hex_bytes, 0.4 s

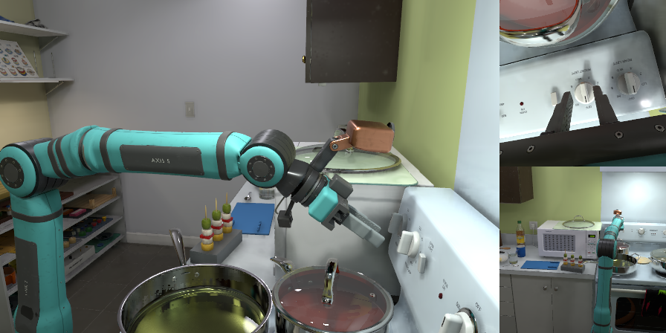R 209 258 575, 80 58 -15, 19 -1 98, 32. Base. Camera 491, 0 23 97, 100 2 0

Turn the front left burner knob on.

7597FA943800800800B54800800800
